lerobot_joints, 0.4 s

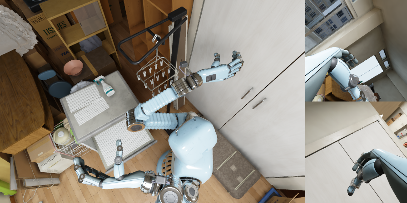R joints 114 8 31 129 33 28 -125, -48 -376 1640, -15 -98 -14, -96 10 27, 56, tips 16 53 128, 25 125 127, 6 125 127, -11 126 122, -27 129 106. L joints 119 76 -30 119 -111 94 -26, 371 99 1680, 52 -85 9, -86 -52 2, 108, tips 16 -23 126, 25 -155 127, 6 -155 127, -11 -156 122, -28 -156 103. Torso joints 479. Camera 174 154 2193, 10 -44 -89, -99 -14 -4
{"right_j1.pos": 114.0, "right_j2.pos": 8.0, "right_j3.pos": 31.2, "right_j4.pos": 129.1, "right_j5.pos": 32.6, "right_j6.pos": 28.2, "right_j7.pos": -124.8, "right_grip.pos": 51, "right_thumb_x.pos": 16.1, "right_thumb_y.pos": 53.1, "right_thumb_z.pos": 127.8, "right_index_x.pos": 24.8, "right_index_y.pos": 124.9, "right_index_z.pos": 127.3, "right_middle_x.pos": 6.4, "right_middle_y.pos": 125.3, "right_middle_z.pos": 127.2, "right_ring_x.pos": -11.3, "right_ring_y.pos": 126.4, "right_ring_z.pos": 122.4, "right_little_x.pos": -27.2, "right_little_y.pos": 128.8, "right_little_z.pos": 106.1, "left_j1.pos": 119.5, "left_j2.pos": 75.8, "left_j3.pos": -30.4, "left_j4.pos": 119.5, "left_j5.pos": -111.5, "left_j6.pos": 93.7, "left_j7.pos": -25.6, "left_grip.pos": 100, "left_thumb_x.pos": 16.1, "left_thumb_y.pos": -22.8, "left_thumb_z.pos": 126.3, "left_index_x.pos": 24.9, "left_index_y.pos": -155.3, "left_index_z.pos": 127.3, "left_middle_x.pos": 6.5, "left_middle_y.pos": -155.1, "left_middle_z.pos": 127.3, "left_ring_x.pos": -11.4, "left_ring_y.pos": -155.9, "left_ring_z.pos": 122.4, "left_little_x.pos": -28.0, "left_little_y.pos": -155.7, "left_little_z.pos": 103.1, "t1.pos": 479.0}

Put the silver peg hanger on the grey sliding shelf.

{"right_j1.pos": 101.7, "right_j2.pos": 5.8, "right_j3.pos": 20.8, "right_j4.pos": 126.9, "right_j5.pos": 44.7, "right_j6.pos": 57.5, "right_j7.pos": -123.6, "right_grip.pos": 52, "right_thumb_x.pos": 16.1, "right_thumb_y.pos": 53.1, "right_thumb_z.pos": 127.8, "right_index_x.pos": 24.8, "right_index_y.pos": 125.1, "right_index_z.pos": 127.3, "right_middle_x.pos": 6.4, "right_middle_y.pos": 124.6, "right_middle_z.pos": 127.2, "right_ring_x.pos": -11.3, "right_ring_y.pos": 126.2, "right_ring_z.pos": 122.4, "right_little_x.pos": -27.2, "right_little_y.pos": 128.7, "right_little_z.pos": 106.1, "left_j1.pos": 119.4, "left_j2.pos": 75.8, "left_j3.pos": -30.3, "left_j4.pos": 119.5, "left_j5.pos": -111.5, "left_j6.pos": 93.6, "left_j7.pos": -25.7, "left_grip.pos": 100, "left_thumb_x.pos": 16.1, "left_thumb_y.pos": -22.8, "left_thumb_z.pos": 126.3, "left_index_x.pos": 24.9, "left_index_y.pos": -155.3, "left_index_z.pos": 127.3, "left_middle_x.pos": 6.5, "left_middle_y.pos": -155.1, "left_middle_z.pos": 127.3, "left_ring_x.pos": -11.4, "left_ring_y.pos": -155.9, "left_ring_z.pos": 122.4, "left_little_x.pos": -28.0, "left_little_y.pos": -155.7, "left_little_z.pos": 103.1, "t1.pos": 478.9}
